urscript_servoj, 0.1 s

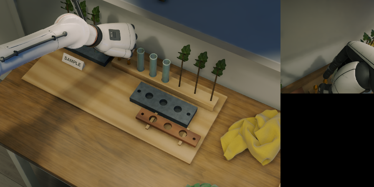R joints 24 15 95 -25 31 57, 725 -280 164, 43 19 -88, 39 -92 -1, 4, tips 22 49 177, 22 85 178, 9 62 105, -14 57 93, -31 55 84. Torso joints 428. Camera -172 -603 1194, 56 15 -81, 26 -97 0
servoj([0.4166, 0.2640, 1.6538, -0.4311, 0.5410, 0.9963])
rq_move(248)
set_thumb([0.022, 0.049, 0.177])
set_index([0.022, 0.085, 0.178])
set_middle([0.009, 0.062, 0.105])
set_ring([-0.014, 0.057, 0.093])
set_little([-0.031, 0.055, 0.084])
set_torso([0.428])

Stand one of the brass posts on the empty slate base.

servoj([0.4092, 0.2912, 1.6570, -0.4523, 0.5106, 1.0396])
set_middle([0.009, 0.062, 0.106])
set_little([-0.030, 0.055, 0.084])
